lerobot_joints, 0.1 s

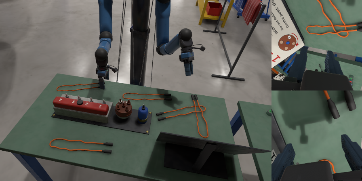R joints -24 28 79 0 -106 102, 552 -4 103, 1 1 -100, -98 -21 -1, 94. L joints 41 11 130 0 -106 -141, 429 516 264, 44 38 -81, -89 26 -37, 37. Torso joints 787. Base. Camera 1346 505 930, -68 -24 -70, -36 93 3
{"right_j1.pos": -23.9, "right_j2.pos": 27.8, "right_j3.pos": 79.3, "right_j4.pos": 0.5, "right_j5.pos": -106.5, "right_j6.pos": 102.1, "right_grip.pos": 100, "left_j1.pos": 40.5, "left_j2.pos": 10.7, "left_j3.pos": 130.4, "left_j4.pos": 0.0, "left_j5.pos": -105.6, "left_j6.pos": -141.1, "left_grip.pos": 39, "t1.pos": 786.5, "forward.pos": 0.0, "left.pos": 0.0, "turn_left.pos": 0.0}

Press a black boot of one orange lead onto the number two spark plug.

{"right_j1.pos": -23.7, "right_j2.pos": 28.1, "right_j3.pos": 78.6, "right_j4.pos": 0.6, "right_j5.pos": -106.1, "right_j6.pos": 101.9, "right_grip.pos": 100, "left_j1.pos": 40.1, "left_j2.pos": 10.9, "left_j3.pos": 130.0, "left_j4.pos": -0.3, "left_j5.pos": -105.5, "left_j6.pos": -140.9, "left_grip.pos": 39, "t1.pos": 786.5, "forward.pos": 16.0, "left.pos": 3.9, "turn_left.pos": -3.2}
